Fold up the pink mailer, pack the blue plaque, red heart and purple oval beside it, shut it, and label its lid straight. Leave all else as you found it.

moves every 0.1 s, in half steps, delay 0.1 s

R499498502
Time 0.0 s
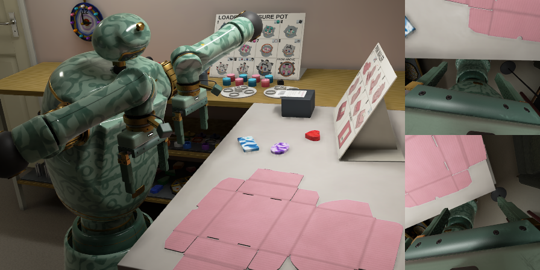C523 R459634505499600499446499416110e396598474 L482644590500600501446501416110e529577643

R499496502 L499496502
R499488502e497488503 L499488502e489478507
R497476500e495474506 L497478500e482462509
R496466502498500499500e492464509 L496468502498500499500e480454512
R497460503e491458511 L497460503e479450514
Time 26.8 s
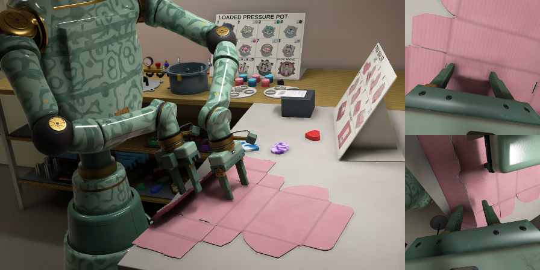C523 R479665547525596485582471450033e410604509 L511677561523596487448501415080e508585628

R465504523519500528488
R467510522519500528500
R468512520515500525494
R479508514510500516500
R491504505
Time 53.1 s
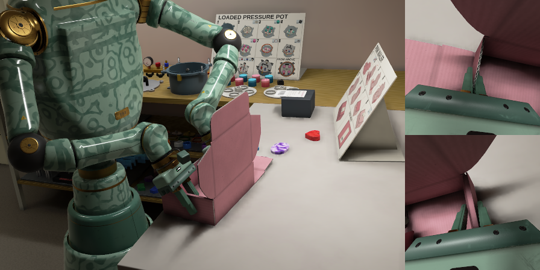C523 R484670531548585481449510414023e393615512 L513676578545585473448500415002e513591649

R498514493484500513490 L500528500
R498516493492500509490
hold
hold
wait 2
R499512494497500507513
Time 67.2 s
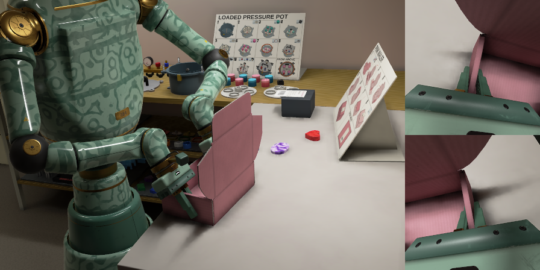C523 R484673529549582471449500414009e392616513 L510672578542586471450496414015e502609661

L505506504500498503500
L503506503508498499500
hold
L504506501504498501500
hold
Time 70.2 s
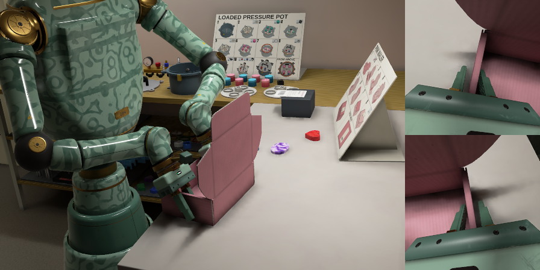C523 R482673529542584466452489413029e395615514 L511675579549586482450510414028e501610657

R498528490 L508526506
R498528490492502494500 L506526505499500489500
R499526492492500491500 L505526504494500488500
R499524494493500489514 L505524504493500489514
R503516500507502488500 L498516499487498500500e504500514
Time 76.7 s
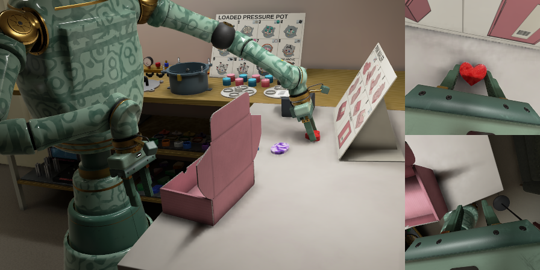C523 R454651513512599492448500415043e377596495 L581677647530595492474500403056e510592686

L498500499
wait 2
L500476500e507482511
L500448500
L497418500
L491404495
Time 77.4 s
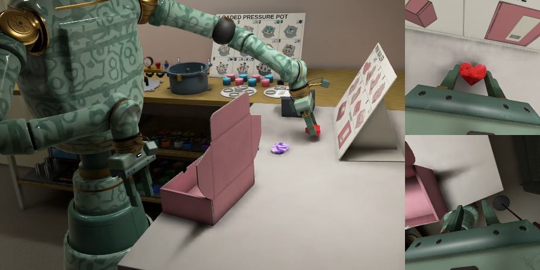C523 R454651513512599492448500415043e378596495 L580669647530595492474500403056e511589689

L468416476
L440444456502502501500
L423472443502506501500
L414490438500508500500
L411500435499508502500
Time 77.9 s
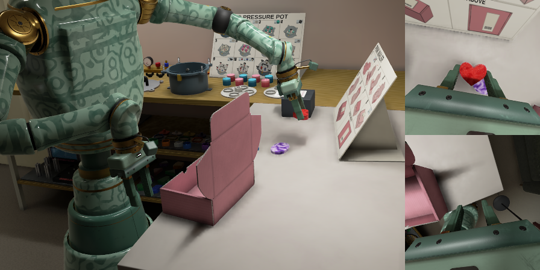C523 R454651513512599492448500415043e377596495 L567654636530595492472500404056e510581698

L409500434499510502500
L409500434500510500500
L411500435500508500500
L411500435502508501500e509514466
L411500435502508501500
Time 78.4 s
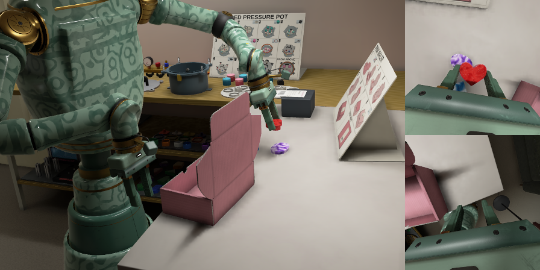C523 R454651513512599492448500415043e378596495 L542654619529595489464500407056e510584694

L411500435500510500500
L412500434499510502500
L416500429499508502500
L421500423500508500500
L426500419500508500500
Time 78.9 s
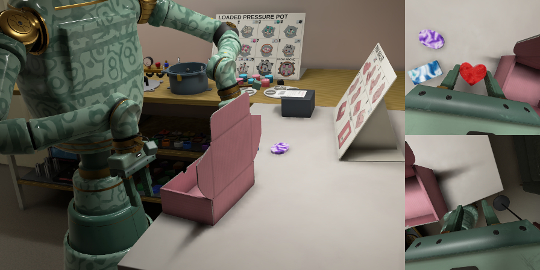C523 R454651513512599492448500415043e378596495 L518654600528595486456500410056e512591681

L428500418500510500500
L429500416500510500500
L429500416499508502500
L429500416499506502500
L432500419
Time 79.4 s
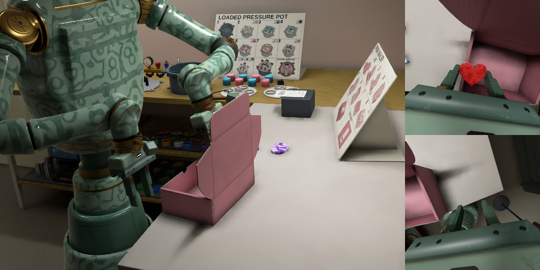C523 R454651513512599492448500415043e378596495 L499654577526595484449500414056e510599656

L447500439500504500500
L465498461
L484498482
hold
hold
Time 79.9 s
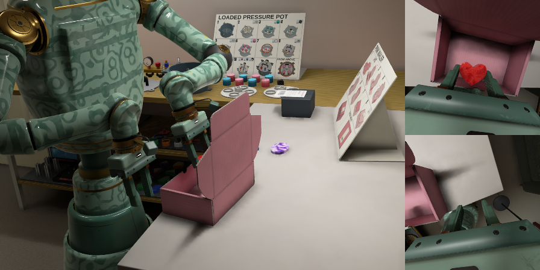C523 R454651513512599492448500415043e378596495 L488654565526595484447500415056e504601639

hold
hold
L499514502
L497532503e495510503
L497550503e489516504
L499564502e483524505
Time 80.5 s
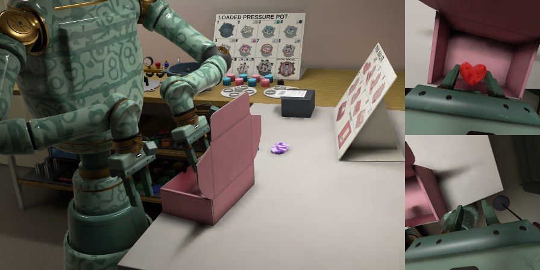C523 R454651513512599492448500415043e377596495 L488659565526595484447500415056e503602640

L500570500e479526504
L500566500e480524502
L499548502
L499526502500498500510
L500508500500498500509
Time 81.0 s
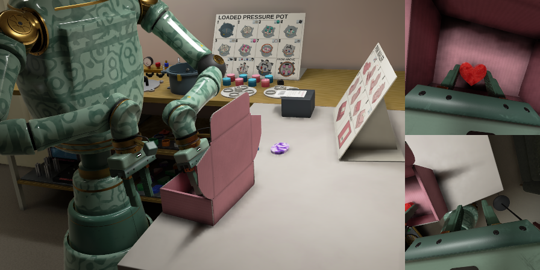C523 R454651513512599492448500415043e377596495 L488675565526595484447500415056e498608640

L500502500
hold
hold
hold
L499476502
L499448502
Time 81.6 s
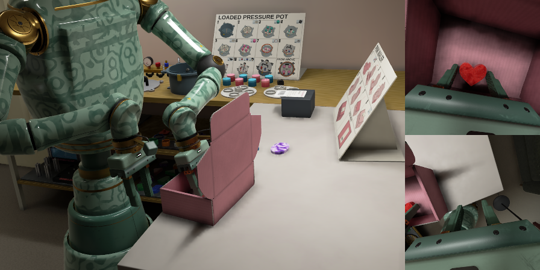C523 R454651513512599492448500415043e377596495 L488676565526595484448500415065e498609640

L503420503
L506406508500502500500
L520422526500512500500e540460527
L536450545503520500500
L544476554504530501500
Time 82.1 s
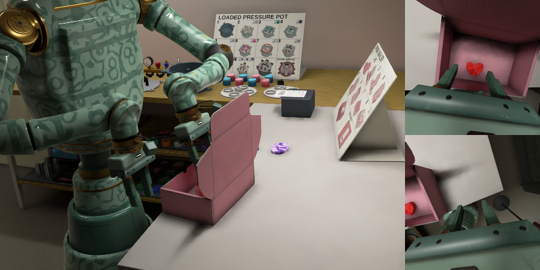C523 R453651513512599492448500415043e377596495 L491655569525595482443500418065e505602643

L544492557506536502500
L543500555506538502500
L543500555504538501500
L543500555504536501500
L543500555504536501500
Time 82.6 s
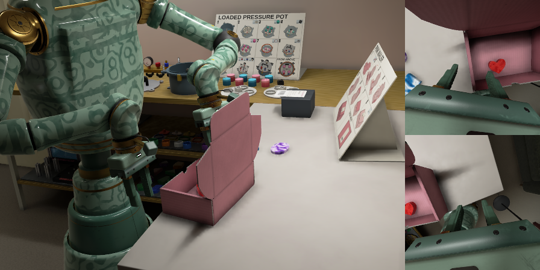C523 R454651513512599492448500415043e377596495 L503654584517596480419502442065e512595663

L543500555506538499500
L543500555506538499520
L545500552504538501500
L546500551506538502500
L549500548504538501500
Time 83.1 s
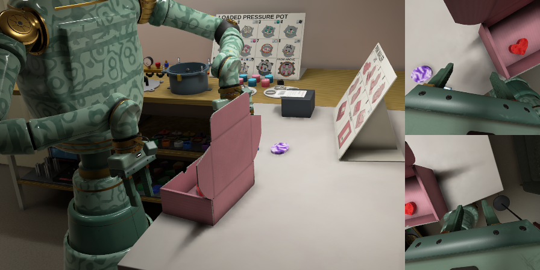C523 R454651513512599492448500415043e377596495 L515654599509597479404503474085e513589680

L550500546504538501500
L552502547506538499500
L553500546506538499500
L553500546504538501500
L553500546504538501500
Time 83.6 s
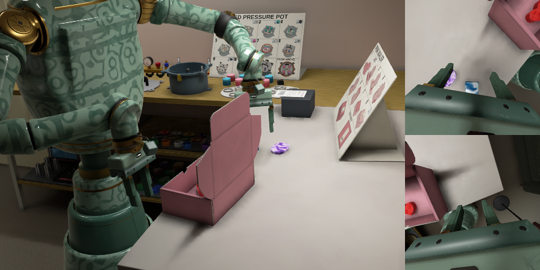C523 R454651513512599492448500415043e377596495 L530654612501598482401502510085e513584689

L553502546504538501500
L553502546504538501500
L556510548506532499500
L555518547504526498500
L538528533503516500500
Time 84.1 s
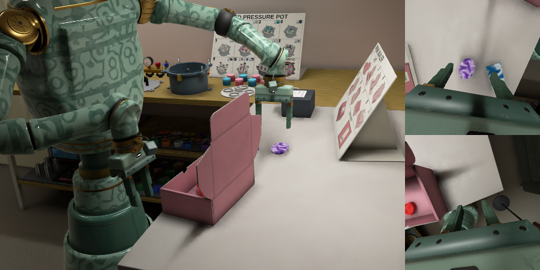C523 R454651513512599492448500415043e377596495 L545656624494599487409500542085e513582691

L519534515
L506522505
hold
L500500500
hold
L498502499
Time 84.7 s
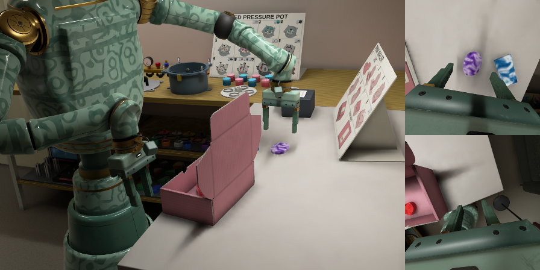C523 R454651513512599492448500415043e377596495 L549661628493599488411500546085e512584690

L497514500500502500500
L496532502500506500500
L497552500500510500500
L497564500500510500500
L497552500
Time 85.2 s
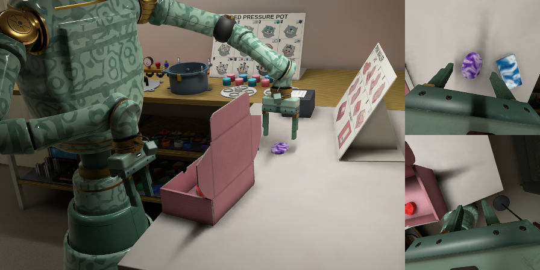C523 R454651513512599492448500415043e377596495 L549669628493599488413499550085e512588687

L499534502
L500516500
hold
hold
L500498500498500499460
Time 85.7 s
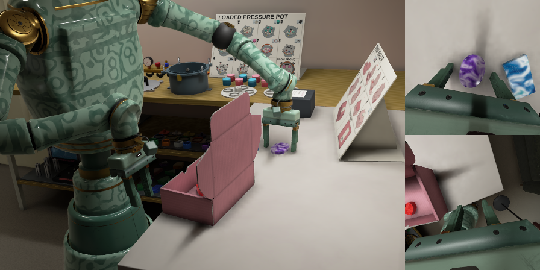C523 R454651513512599492448500415043e377596495 L548677628492599489414499552085e511592684

L499498502498500499460
L499500502500500500460
L500500500500500500460
L500500500500500500490
L500500500500500500490
L500500500500500500490
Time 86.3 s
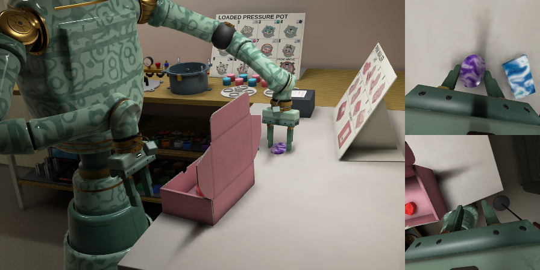C523 R454651513512599492448500415043e377596495 L548677628493599488414500552054e510592685

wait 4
L499476502
L499450502e509470518
L498420499
L492404494
R499500502 L472416477500496500500
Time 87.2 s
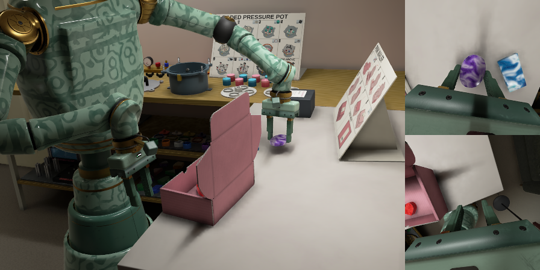C523 R454651513512599492448500415043e377596495 L548667628493599488414500551054e512586688

L453442459502488501500
L442470451500478503500
L439490448499468502500
L442498448500464500500
L442498448500462500500
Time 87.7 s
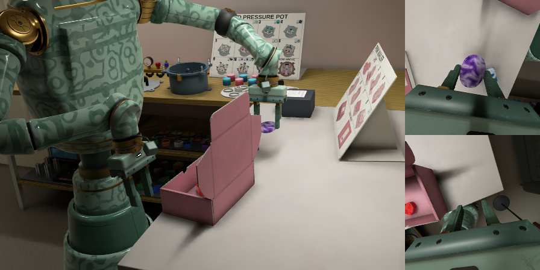C523 R454651513512599492448500415043e377596495 L536654618495599487407500537054e513582690

L441498449499462502500
L442500451499464502500
L442500451499464502500
L441498449500462500500
L441498449500462500500
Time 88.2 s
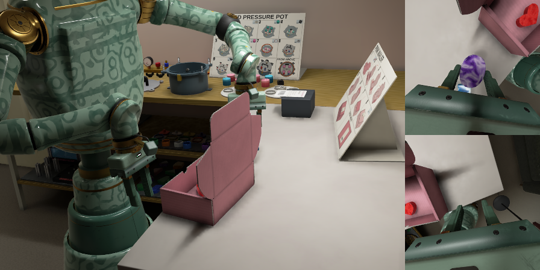C523 R454651513512599492448500415043e377596495 L521654604500599486400500502054e514585682

L444500449500462503500
L450498444499462502500
L454498439500464500500
L461498434500464500500
L466500431499462502500
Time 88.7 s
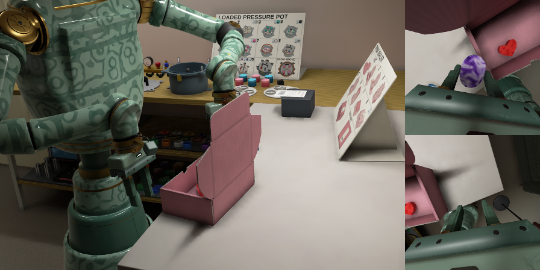C523 R454651513512599492448500415043e377596495 L506654588504599487405500467054e515589666

L469500431499462502500
L470498432500462500500
L469498431500462500500
L469500431500464500500
L469500431500464500500
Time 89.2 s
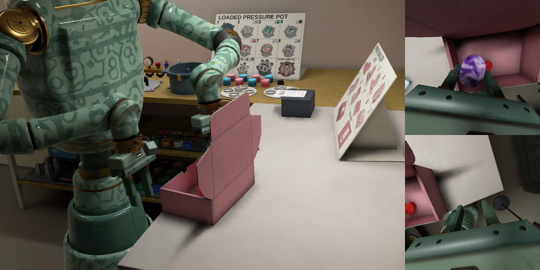C523 R454651513512599492448500415043e378596495 L498654569508599490423500436054e511591644

L469498431497464500500
L465498425497470500500
L465498423500478500500
L471498435500488500500
L478498454
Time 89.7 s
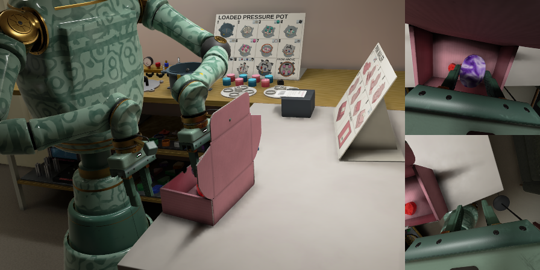C523 R454651513512599492448500415043e378596495 L489655549511599493446500416054e501591622

L489498478
hold
hold
hold
L511508493
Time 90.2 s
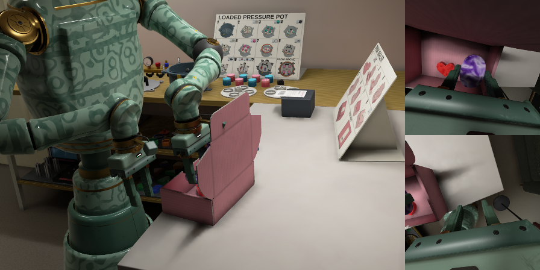C523 R454651513512599492448500415043e377596495 L486654543511599493447500415054e497591616

L523522488
L522544489
L511566493
L501578498
L500574500
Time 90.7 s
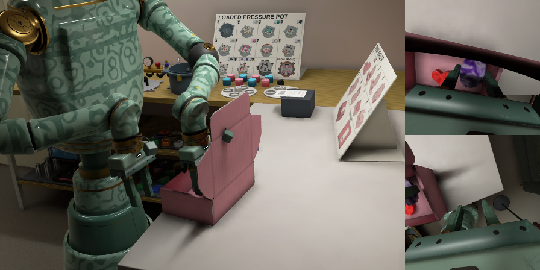C523 R454651513512599492448500415043e377596495 L490664540511599493447500415054e492594614

L502552501
L499528502498498499510
L499512502500498500509
L499502502500500500500
hold
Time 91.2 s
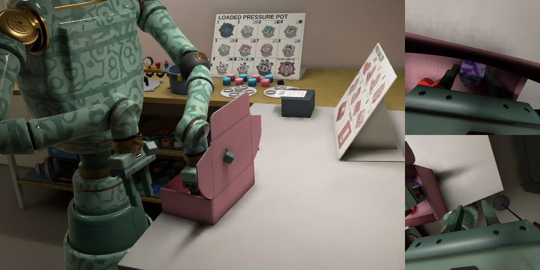C523 R454651513512599492448500415043e377596495 L490676540511599493447500415063e486599613

hold
hold
L500476500
L500450500
L503422503e541468510
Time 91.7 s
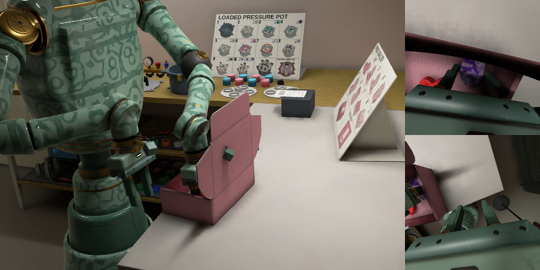C523 R454651513512599492448500415043e377596495 L490673540511599493447500415063e487598613

L504406511
L514420540500504500500
L526448573500510500500
L532476593500518500500
L536494601502526501500
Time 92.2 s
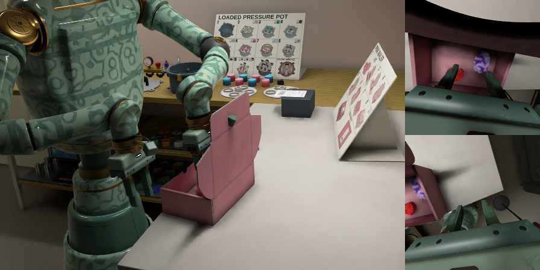C523 R454651513512599492448500415043e377596495 L494654551511599491443499418063e502591623

L536502604503528500500
L535502603501530498500
L535502603501530498500
L535502606502528501526
L536502604502530501500
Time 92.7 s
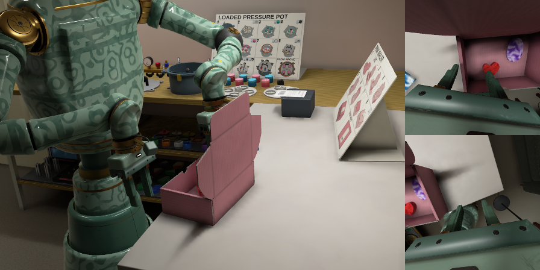C523 R454651513512599492448500415043e377596495 L503654579509599489423500436063e514591652

L536504604502530501500
L535504606503530500500
L535502603501528498500
L533502602500528500500
L535500603500530500500
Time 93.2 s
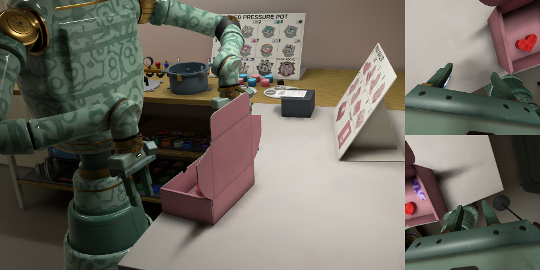C523 R454651513512599492448500415043e377596495 L513655607506599487408500460089e514586682

L535500603501530498500
L535502603501528498500
L533510602502522501500
L531518592502516501500
L520528560501510498500
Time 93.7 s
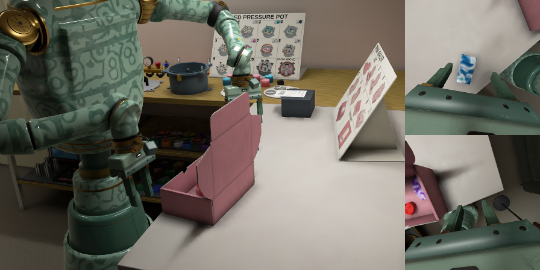C523 R454651513512599492448500415043e377596495 L522656635502599486401499483089e506577707

L510534529
L504522508
hold
hold
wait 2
L496508505
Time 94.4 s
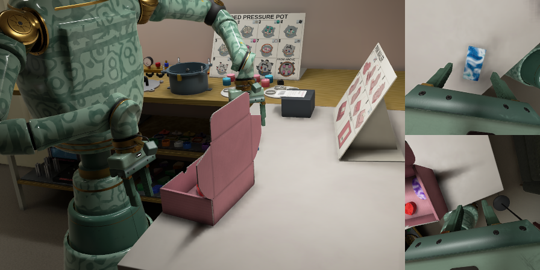C523 R454651513512599492448500415043e377596495 L524661641502599487401500486089e503576710

L493520512
L489532520500498500500
L488540521500496500500
L490548515
L495548506
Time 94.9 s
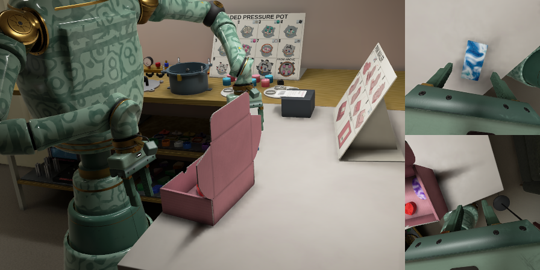C523 R454651513512599492448500415043e377596495 L523667644502599487401500485089e502577711

L497538500
L500524500
L500512500
hold
hold
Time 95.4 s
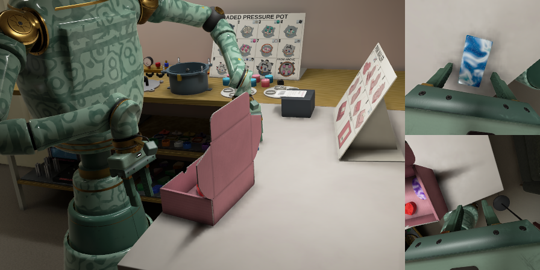C523 R454651513512599492448500415043e377596495 L522677645502599487401500485089e502582709

L499498502500500500460
L499498502500500500460
L500498500500500500460
L500500500500500500460
L500500500500500500490
